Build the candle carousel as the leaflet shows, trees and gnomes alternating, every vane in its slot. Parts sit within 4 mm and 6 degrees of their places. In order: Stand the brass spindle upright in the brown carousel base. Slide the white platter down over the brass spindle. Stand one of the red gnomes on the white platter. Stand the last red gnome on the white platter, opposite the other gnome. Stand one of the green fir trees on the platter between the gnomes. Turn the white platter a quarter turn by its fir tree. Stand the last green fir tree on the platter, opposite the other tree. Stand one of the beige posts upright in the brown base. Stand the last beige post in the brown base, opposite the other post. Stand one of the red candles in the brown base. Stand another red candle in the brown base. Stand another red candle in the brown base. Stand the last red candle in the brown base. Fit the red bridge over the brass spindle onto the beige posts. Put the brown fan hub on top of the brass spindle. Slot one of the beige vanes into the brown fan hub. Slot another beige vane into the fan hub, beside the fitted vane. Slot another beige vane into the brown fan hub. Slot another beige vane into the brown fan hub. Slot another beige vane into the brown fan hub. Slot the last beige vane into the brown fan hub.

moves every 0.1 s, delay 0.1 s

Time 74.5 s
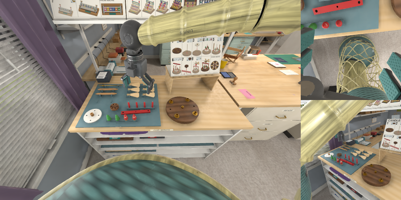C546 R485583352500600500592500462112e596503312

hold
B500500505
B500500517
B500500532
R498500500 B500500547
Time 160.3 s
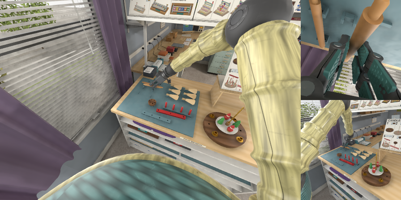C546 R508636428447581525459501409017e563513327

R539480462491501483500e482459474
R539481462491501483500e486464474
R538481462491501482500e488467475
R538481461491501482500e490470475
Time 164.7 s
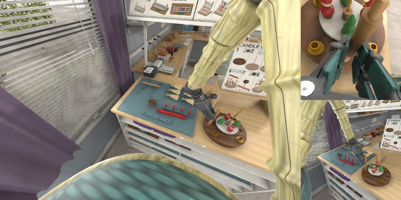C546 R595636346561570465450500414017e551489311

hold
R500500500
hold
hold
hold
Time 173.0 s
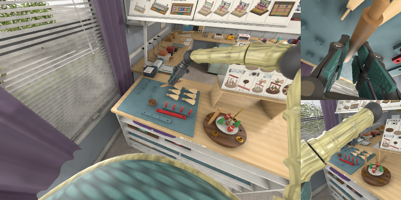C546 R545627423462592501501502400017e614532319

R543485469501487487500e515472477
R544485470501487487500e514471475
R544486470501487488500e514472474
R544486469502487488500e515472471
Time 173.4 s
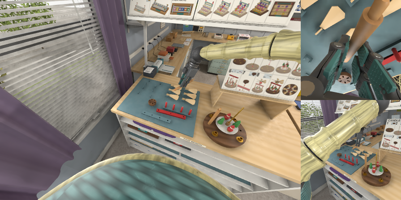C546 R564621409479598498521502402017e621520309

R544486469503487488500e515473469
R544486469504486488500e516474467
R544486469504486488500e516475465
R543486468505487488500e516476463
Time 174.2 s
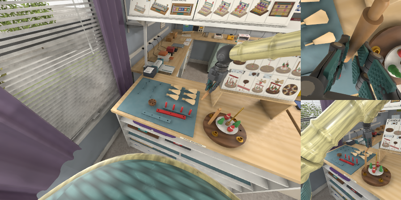C546 R602609382512599510558502418017e636499278

R542487468507488491500e521489449
R541489468508488491500e522494446
R541490467508487491500e524499443
R541494465508487492500e527505439
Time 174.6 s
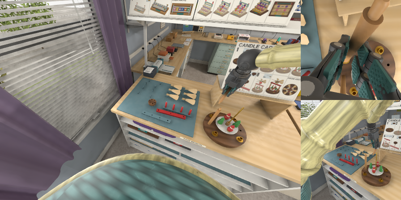C546 R620604369522594525572502431017e646494255

R539497463509488492500e528512437
R533504463509488493500e528520437
R527510464509489494500e527527439
R522516466509489495500e525534443
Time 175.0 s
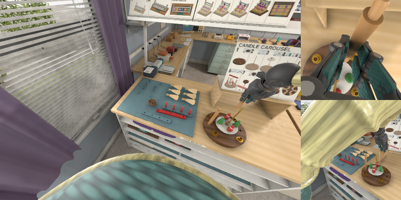C546 R636603353526587542584501446017e658500228

R516521467508490495500e525541446
R510526469508490495500e525550449
R505530471509490496500
R500533474509490497500
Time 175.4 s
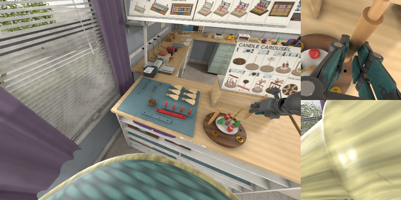C546 R644612338524579557592500461017e669518203

R497533476509490497500e513560456
R496528481506493498500e507545468
R496520487
R497511493
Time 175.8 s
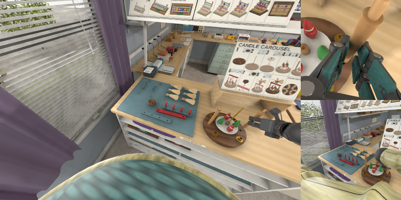C546 R643626328518570569597501474017e675543185

R498504498
hold
hold
R500500501
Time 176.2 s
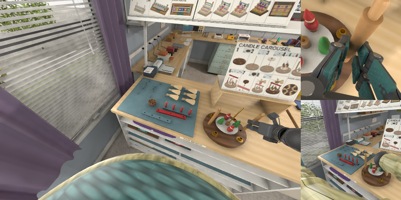C546 R643629326518570569597501474017e676546183

R501501502
R501502503501500499500
R501503504
R501504504
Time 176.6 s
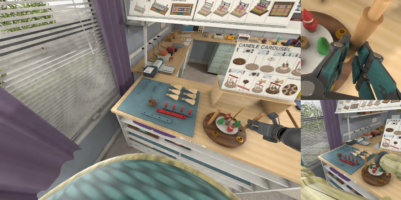C546 R643630327519570569597500474017e676546183

R500504502
R499504501
R499504500
R499505500
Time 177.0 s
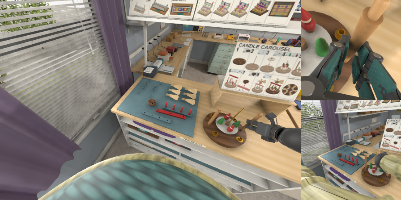C546 R644632328519569570597500474017e676547185

R499505500
R500505500
R500505500
R499505500
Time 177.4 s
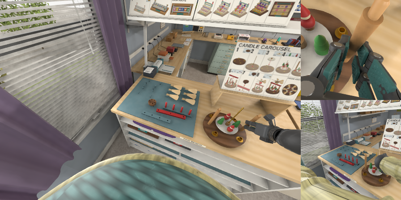C546 R644634328519569570597500474017e677549185

R499504500
R499503500
hold
R500501500
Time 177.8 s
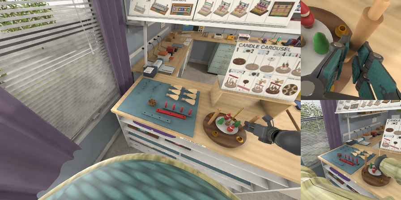C546 R644636328519569570597500474017e677549186

hold
hold
R499500500
hold
hold
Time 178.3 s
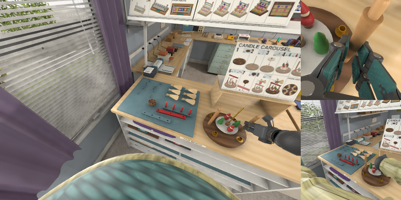C546 R644636328519569570597500474017e677550186

hold
R500500500500500500523
hold
hold
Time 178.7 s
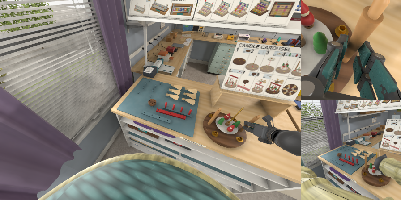C546 R644636328519569570597500474031e677550186

hold
R499496500
R499486500
R499475500
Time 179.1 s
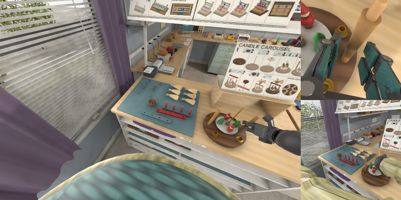C546 R644635328519569570597500474040e677549186

R499466501
R500460502499500500500
R500453504496499501500
R500449506494499501500e481438506
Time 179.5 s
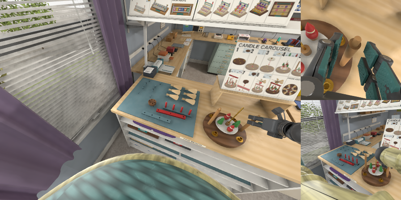C546 R644619328518570569597500474040e674542183

R497448509492499502500e482448509
R493451511491499502500e487463512
R488458514491499502500e493476518
R483466517491498502505e498485525
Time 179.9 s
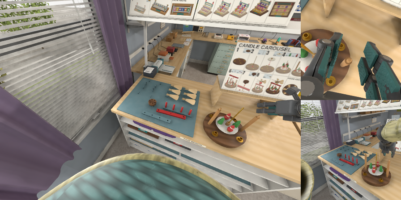C546 R642598332516578561597500476040e668521186

R477476521492498502500e500488533
R471485524492499502500e499485541
R466496526492499502500e492476549
R462504527492498503500e484468554
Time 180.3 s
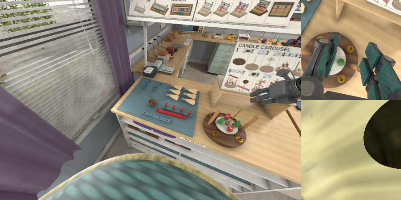C546 R631589341512586550597500477045e666514200

R459511528491498503500e480468559
R458517528490498502500e479475563
R458522527490498502500e478482564
R459525524490498503500e478488562
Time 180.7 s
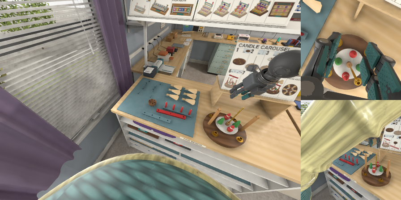C546 R614594353508592538598499480045e658500226

R460529521490498503500e479495560
R461532518490498502500e480501558
R463537515490499502500e481506556
R464539513490499502500e482510554
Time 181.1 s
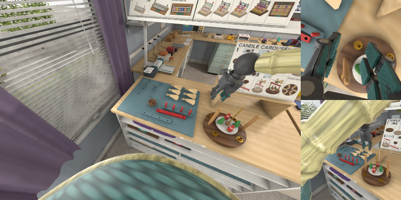C546 R597607362504597522598500483045e649497253

R464540510490498502500e482514551
R464538507491498502500e481516548
R465534503491498502500e482516542
R468529501492499502500e484515536
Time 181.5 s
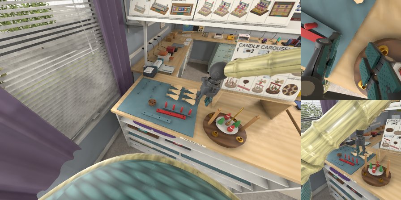C546 R581624366501600508599500485045e640502276

R475522498
R483514497499500501500
R492506497
R498501499
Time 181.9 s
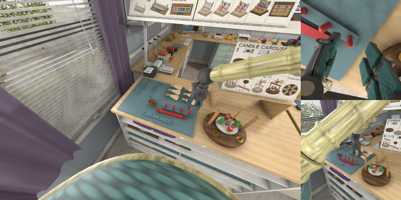C546 R571633366500600501599500485045e634507288

hold
hold
R499509500500500500485
R500518501
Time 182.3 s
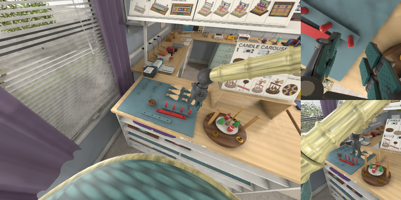C546 R571633366499600502599501485045e634507288

R500522501e500512510
R500521501
R500518500
R500514500
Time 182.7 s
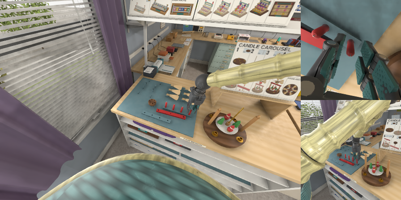C546 R571643366499600501599501485030e633511293

R500510500
R500507500
hold
hold
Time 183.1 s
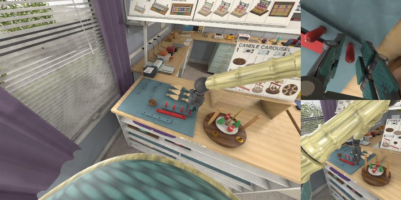C546 R571647366499600501599501485030e632513295

R499499500500500500470
hold
hold
hold
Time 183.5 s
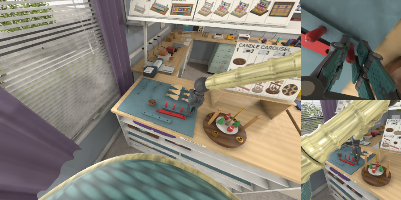C546 R571647366499600502599501485008e632513295

hold
hold
R500489500e503497495
R500478499e504491489
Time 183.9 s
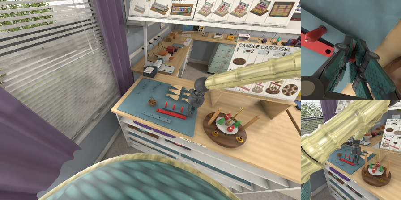C546 R571646366499600501599501485007e632513295

R502468495e505485482
R505464489e508482476
R508466477500502500500e512480469
R511473464499503500500e515481463
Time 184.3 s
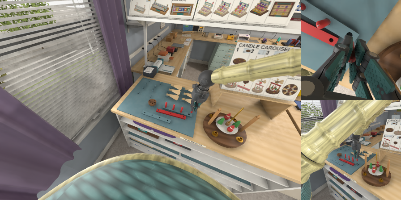C546 R573633363499600502599501485007e635507287

R512483454499503500500e517484460
R513492448499503500500e518487459
R516499447499503500500e519491458
R519502449499503500500e520496457
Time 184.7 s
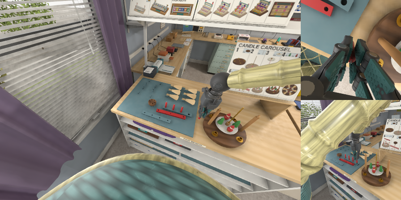C546 R578626342499600502598501480007e642500270

R525503457499503500500e522501458
R532503468499503499500e522506461
R538506483499503499500e521510468
R538509495e517513477
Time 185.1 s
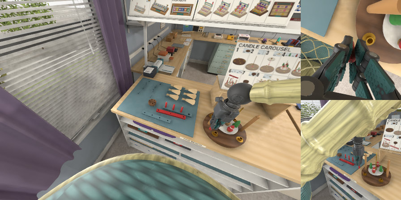C546 R590627326499600502597501476007e652500251

R528513501499502500500
R515516502
R506511501
hold
